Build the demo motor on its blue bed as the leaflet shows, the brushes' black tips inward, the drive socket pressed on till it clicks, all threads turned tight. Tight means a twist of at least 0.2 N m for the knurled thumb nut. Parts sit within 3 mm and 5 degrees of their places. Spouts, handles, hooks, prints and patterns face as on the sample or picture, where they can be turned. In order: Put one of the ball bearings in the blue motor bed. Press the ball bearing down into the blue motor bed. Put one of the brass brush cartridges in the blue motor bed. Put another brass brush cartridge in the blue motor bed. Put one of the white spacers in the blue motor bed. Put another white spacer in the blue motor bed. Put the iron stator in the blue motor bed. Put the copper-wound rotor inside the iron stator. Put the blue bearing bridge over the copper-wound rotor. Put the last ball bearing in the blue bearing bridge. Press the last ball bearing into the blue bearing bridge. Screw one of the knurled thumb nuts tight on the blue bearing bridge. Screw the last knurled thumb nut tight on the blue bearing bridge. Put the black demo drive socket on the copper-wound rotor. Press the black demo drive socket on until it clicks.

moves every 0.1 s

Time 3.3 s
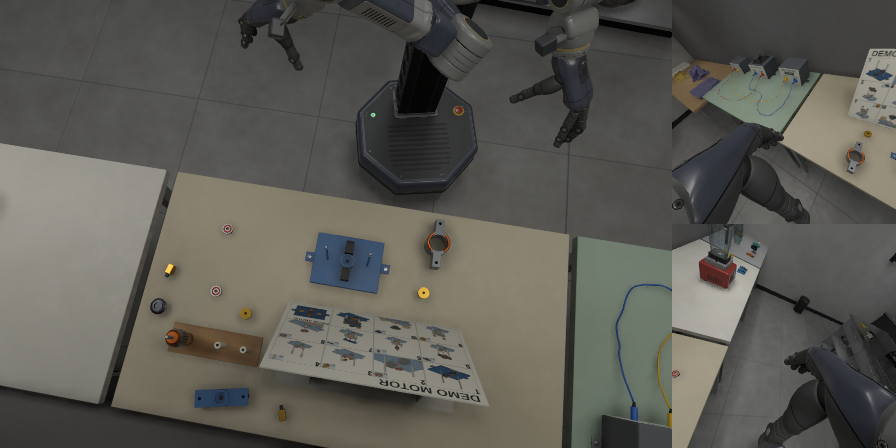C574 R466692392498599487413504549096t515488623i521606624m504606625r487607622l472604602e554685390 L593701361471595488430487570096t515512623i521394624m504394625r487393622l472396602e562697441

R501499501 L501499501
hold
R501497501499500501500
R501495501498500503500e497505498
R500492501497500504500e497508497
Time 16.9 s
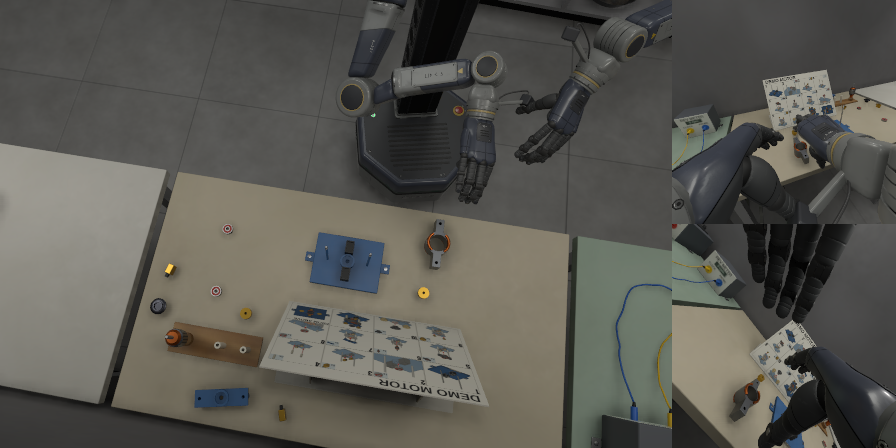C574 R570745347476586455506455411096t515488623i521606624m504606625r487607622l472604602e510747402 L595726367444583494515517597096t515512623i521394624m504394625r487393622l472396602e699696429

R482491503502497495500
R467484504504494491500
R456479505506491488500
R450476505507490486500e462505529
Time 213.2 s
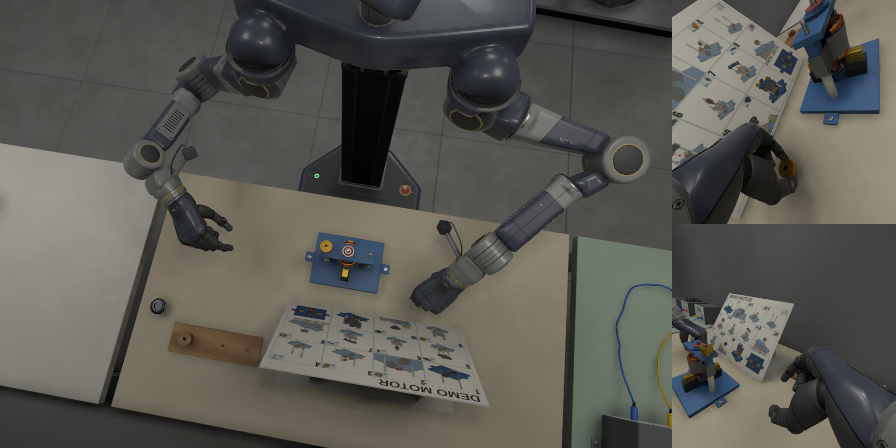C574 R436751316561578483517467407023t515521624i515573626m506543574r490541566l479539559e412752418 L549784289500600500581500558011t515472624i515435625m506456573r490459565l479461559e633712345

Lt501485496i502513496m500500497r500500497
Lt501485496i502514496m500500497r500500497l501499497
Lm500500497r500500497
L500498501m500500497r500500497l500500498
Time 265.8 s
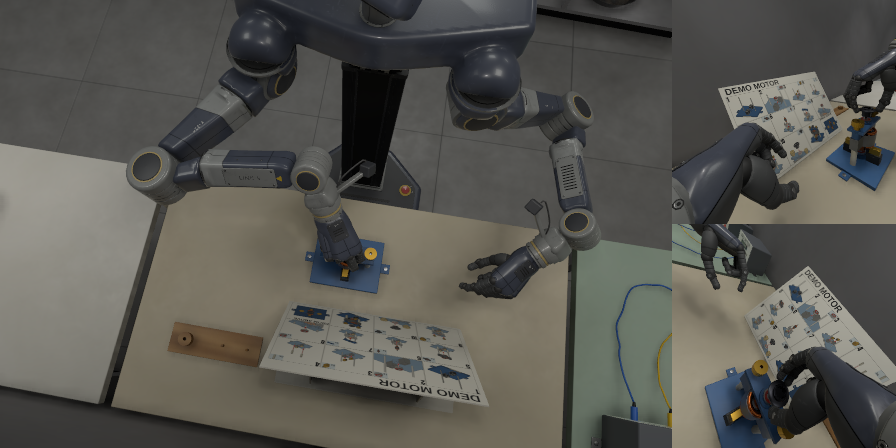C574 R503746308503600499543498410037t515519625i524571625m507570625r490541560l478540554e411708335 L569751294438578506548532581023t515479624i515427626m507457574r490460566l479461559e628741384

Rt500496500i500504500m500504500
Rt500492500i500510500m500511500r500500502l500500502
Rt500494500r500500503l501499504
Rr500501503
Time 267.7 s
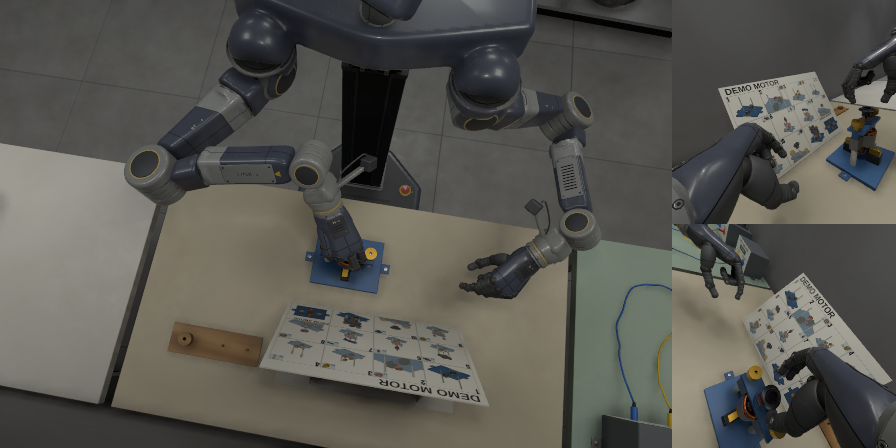C574 R503740308503600499543498410055t519513625i524584625m507582626r490540566l478539559e412705334 L569751294438578506548532581023t515479624i515426626m507457574r490460566l479461559e628741384

Rt550541486i502540489m499534500r499507532l500499513
Rt548561468i502547481m498555489r494547553l493521540
Rt518568456i501539476m498555477r494592532l482565537
Rt487556461i500521484m499535477r494590501l481577513
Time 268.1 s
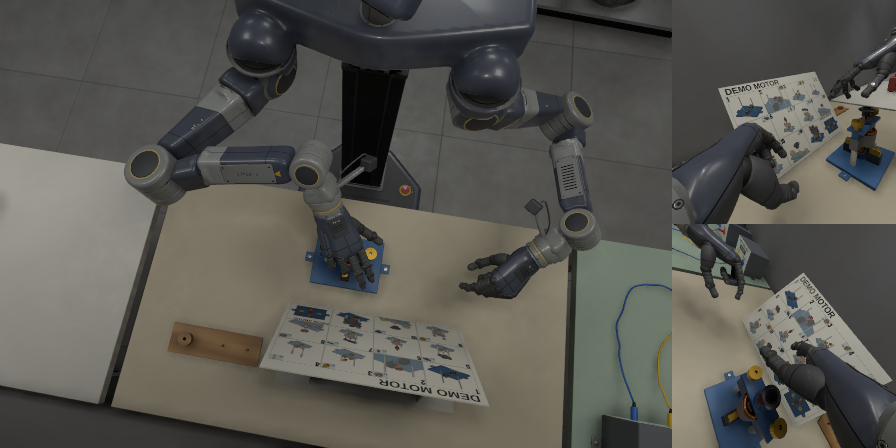C574 R503740308503600499543498410042t573584587i526637604m505644611r485608620l466581606e412705334 L569751294438578506548532581023t515479624i515427626m507457574r490460566l479461559e628741384

Rt485529479i500509491m499515486l488556488
Rt493509493i500504495m500506494l497521487
Rt495503500m500502498r499509491l500508493
R500501501499499500500l500505496
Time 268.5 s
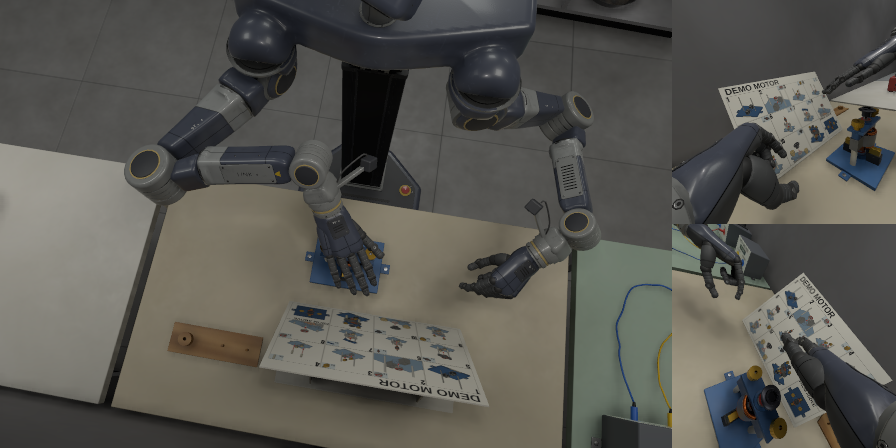C574 R503740308503600499543498410030t558603574i526643597m505653602r483642600l460619589e412705334 L569751294438578506548532581023t515479624i515427626m507457574r490460566l479461559e628741384

R500503501497497499500l501504496
R502506502494494497500l500503497
R503509502492490496500
R504512502490488494500e486520518
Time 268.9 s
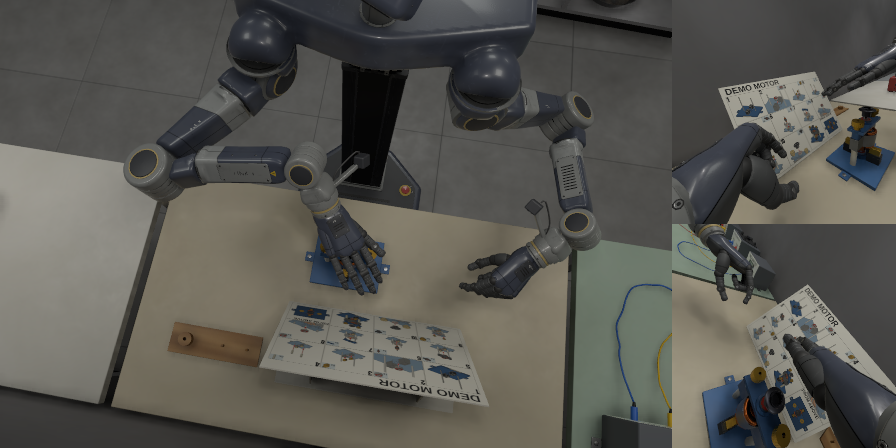C574 R504743308506599492551489415029t556604575i526643597m505653602r482645597l460623585e409709338 L569751294438578506548532581023t515479624i515427626m507457574r490460566l479461559e628741384

R505513502489487493500
R504513503490487493500
R504513503490487492500
R505514502490486491500
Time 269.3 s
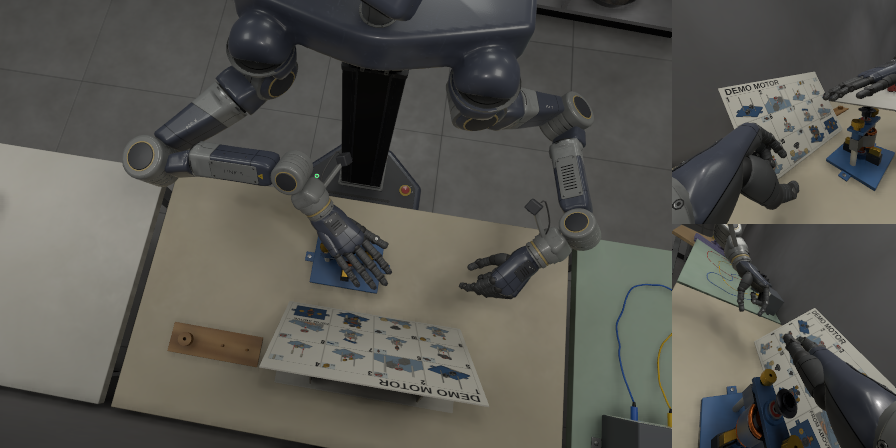C574 R507749308522595477566468432029t555604575i526643597m505653602r482645597l460623585e402721348 L569751294438578506548532581023t515479624i515427626m507457574r490460566l479461559e628741384

R505514501491486491500
R504516501492487491500
R504521501492487490500e490504522
R503523501494490492500
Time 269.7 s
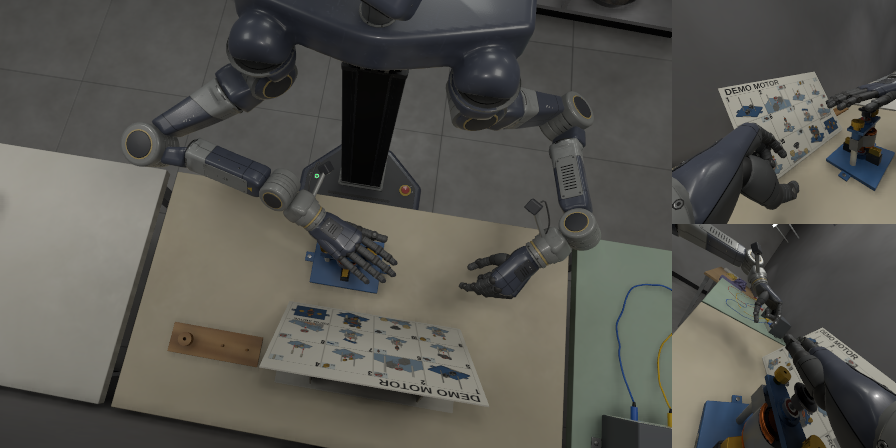C574 R510757308539588472572452451029t555604575i526643597m505653602r482645597l460623585e397727360 L569751294438578506548532581023t515479624i515427626m507457574r490460566l479461559e628741384

R501521501497495495500
R501516501
R500511501
R500508501
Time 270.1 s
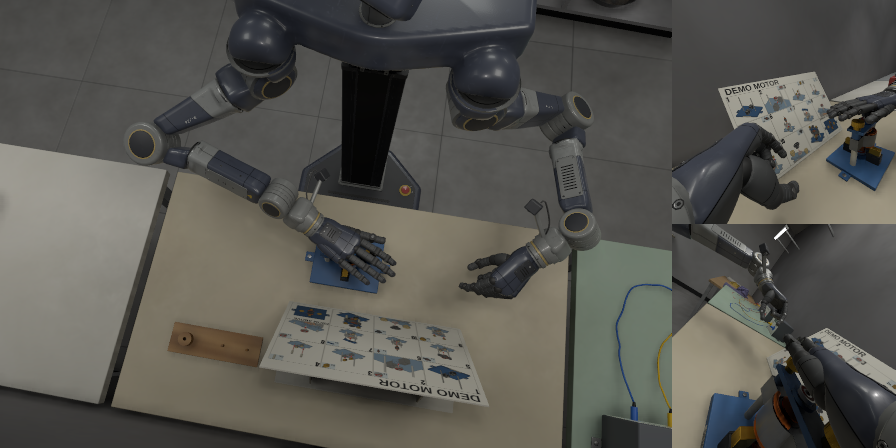C574 R511764308543586472572449453029t555604575i526643597m505653602r482645597l460623585e397729363 L569751294438578506548532581023t515479624i515427626m507457574r490460566l479461559e628741384

R500507500
R500508500
R500510500
R500512499
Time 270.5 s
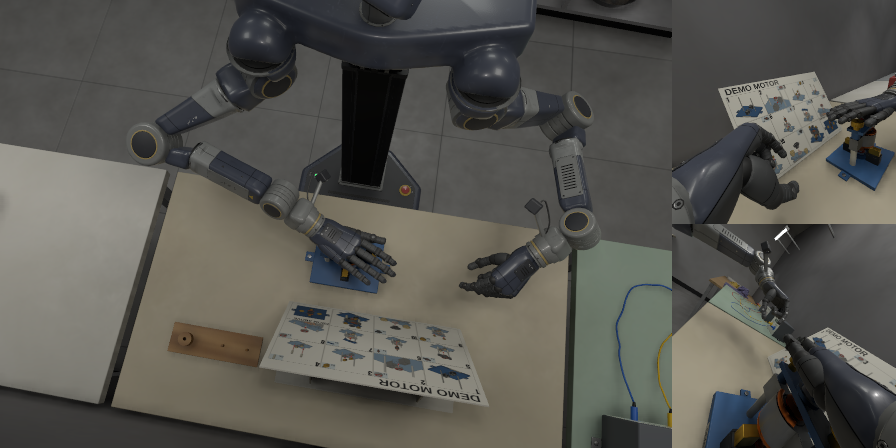C574 R511765308543586471572448454029t555604575i526643597m505653602r482645597l460623585e398731363 L569751294438578505548532581023t515479624i515427626m507457574r490460566l479461559e628741384

R500513499
R500512499
R499510499501500500500
hold
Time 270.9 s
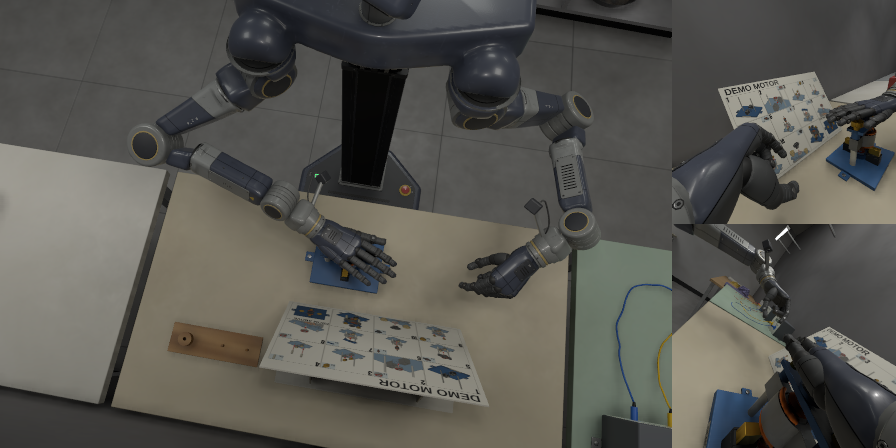C574 R511766307543586471572449454029t555604575i526643597m505653602r482645597l460623585e398731363 L569751294438578505548532581023t515479624i515427626m507457574r490460566l479461559e628741384

hold
R499503499
R499493499
R500476499501501499500
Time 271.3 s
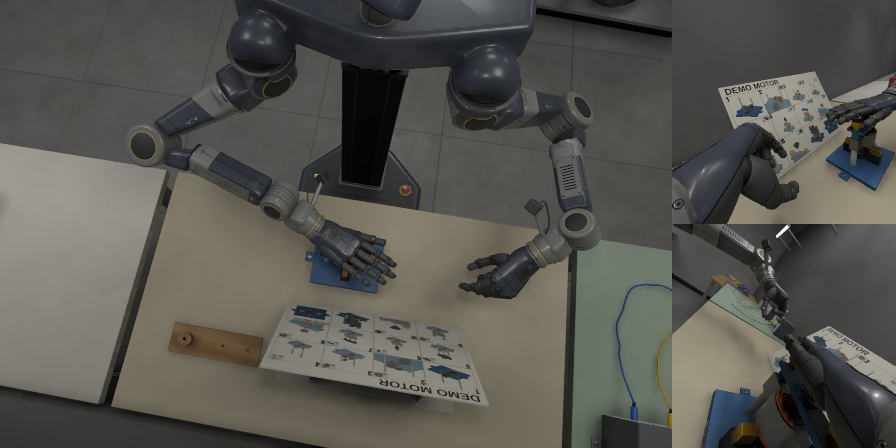C574 R511765307542587472573450453029t555604575i526643597m505653602r482645597l460623585e398730362 L569752294438578506548532581023t515479624i515427626m507457574r490460566l479461559e628741384

R501460500502503499500
R499456502505508501500
R498461501508512501500
R494474496510514501500
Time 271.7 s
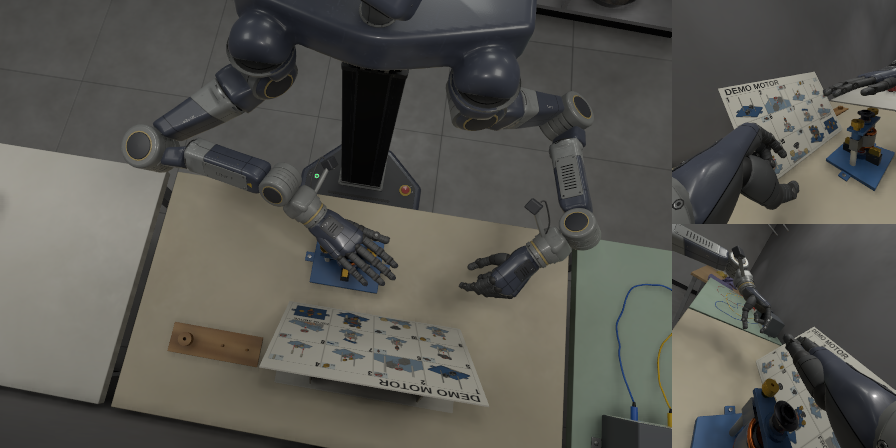C574 R510747307538589475566455439029t555604575i526643597m505653602r482645597l460623585e398726358 L569751294438578505548532581023t515479624i515427626m507457574r490460566l479461559e628741384

R489489492511514501500
R479507491510513500500e496500507
R468519493508511499500e487503527
R458512502505507497500e477495546
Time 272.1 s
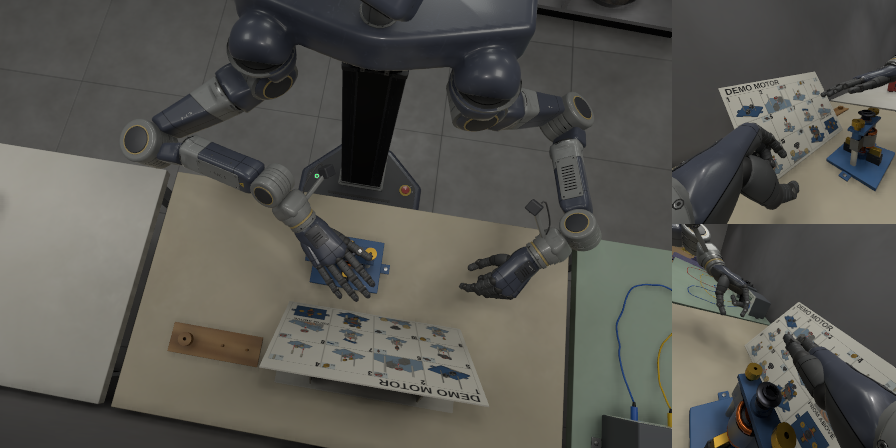C574 R499751303534592482553465423029t555604575i526643597m505653602r482645597l460623585e397726361 L569751294438578506548532581023t515479624i515427626m507457574r490460566l479461559e628741384

R453497511501503496500e473480558
R452489515499500496500e475467563
R452486515499499495500e484473567
R452486515499499495500e497497568
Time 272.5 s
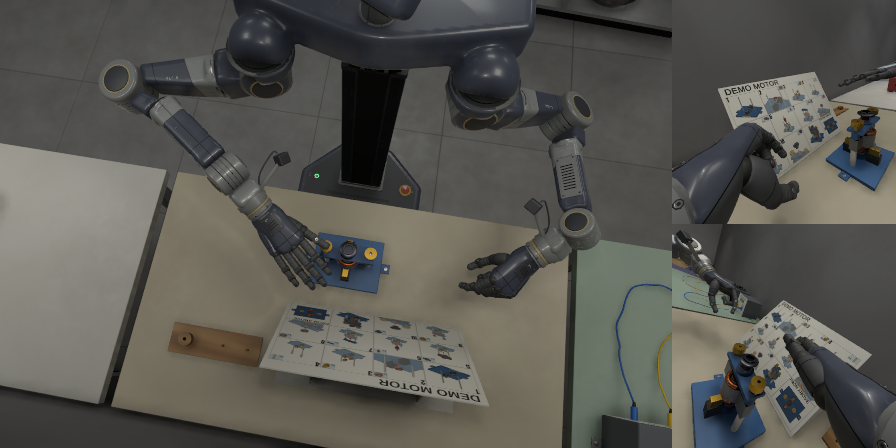C574 R478746309540589481550461423029t555604575i526643597m505653602r482645597l460623585e387716388 L568751294438578506548532581023t515479624i515427626m507457574r490460566l479461559e628741384

R453485515498499495500e508517564
R456485515498499495500
R459485515498498496500
R469489512499498497500
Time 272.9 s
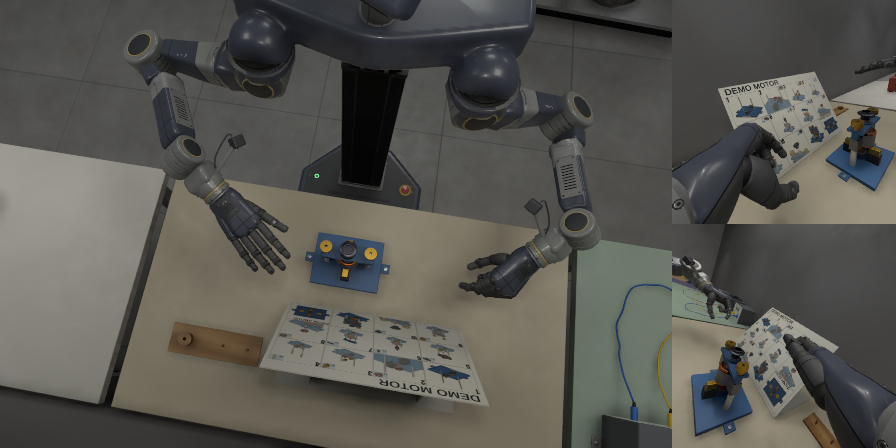C574 R462740315546586478548455425029t555604575i526643597m505653602r482645597l460623585e393725413 L568751294438578506548532581023t515479624i515427626m507457574r490460566l479461559e628741384

R481494507500499498500
R491497503
hold
hold
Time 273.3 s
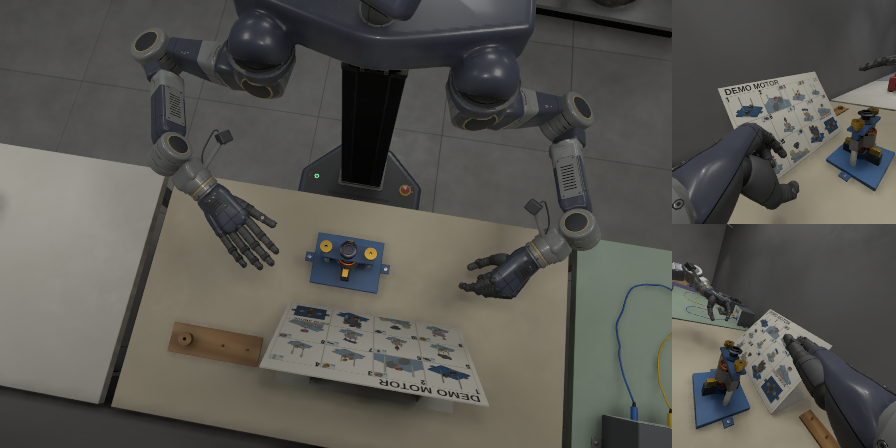C574 R456738316548585478548454425029t555604575i526643597m505653602r482645597l460623585e395728417 L568751294438578506548532581023t515479624i515427626m507457574r490460566l479461559e628741384

hold
hold
hold
R501500501
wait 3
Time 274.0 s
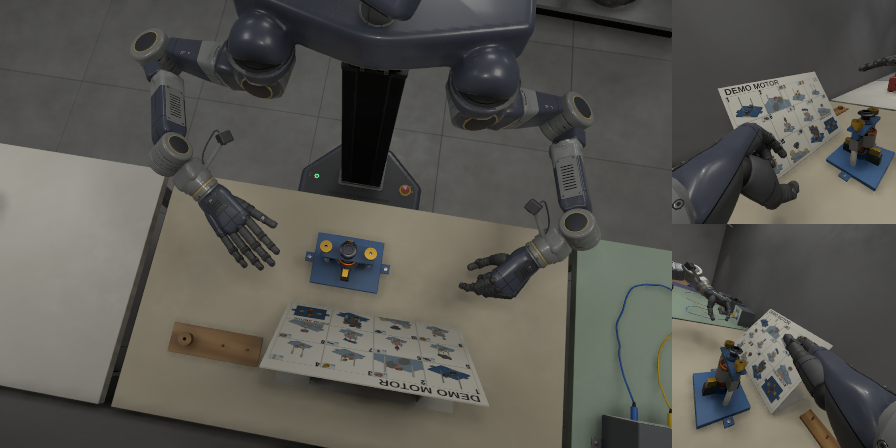C574 R457739316548585478548454425029t555604575i526643597m505653602r482645597l460623585e395728416 L568751294438578506548532581023t515479624i515427626m507457574r490460566l479461559e628741384

hold
hold
hold
hold
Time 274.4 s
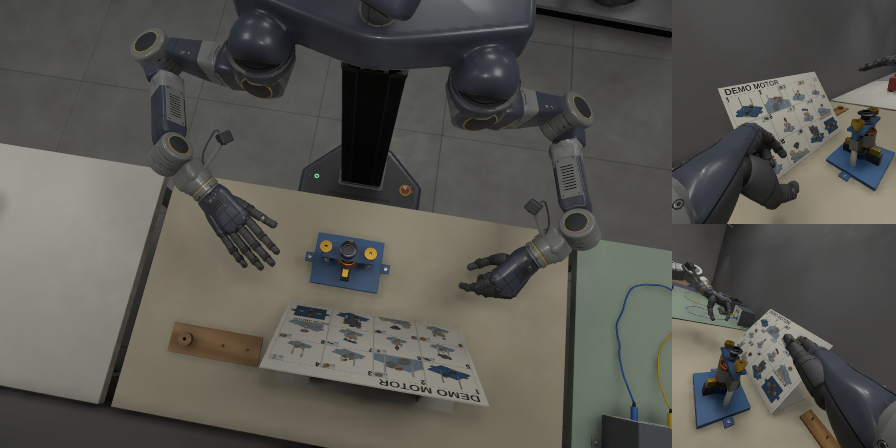C574 R457739316548585478548454425029t555604575i526643597m505653602r482645597l460623585e395728416 L568751294438579506548532581023t515479624i515427626m507457574r490460566l479461559e628741384

hold
hold
hold
hold
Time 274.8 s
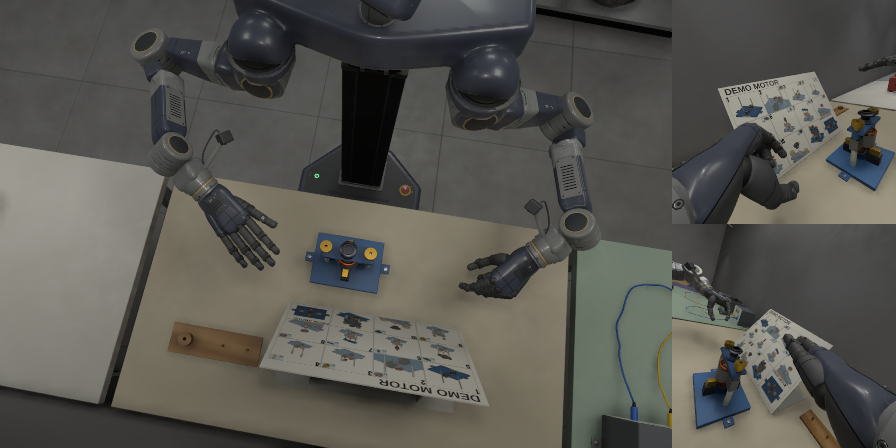C574 R457739316548585478548454425029t555604575i526643597m505653602r482645597l460623585e395728416 L568751294438578506548532581023t515479624i515427626m507457574r490460566l479461559e628741384

done
